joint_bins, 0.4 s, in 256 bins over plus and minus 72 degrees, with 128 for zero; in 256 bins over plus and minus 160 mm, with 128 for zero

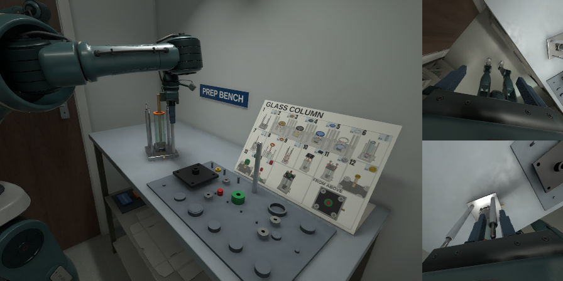R joints 100 53 -105 90 -84 83 -84, 505 -309 169, 0 0 -100, -87 -49 0, 30. L joints 109 39 -82 108 -70 104 -107, 393 137 338, 0 0 -100, 0 -100 0, 110. Torso joints 490. Base. Camera -299 -676 412, 91 22 -36, 25 -97 3

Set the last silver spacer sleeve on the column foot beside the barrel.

141 128 131 126 136 142 126 70 128 128 128 128 128 128 128 255 127 128 128 128
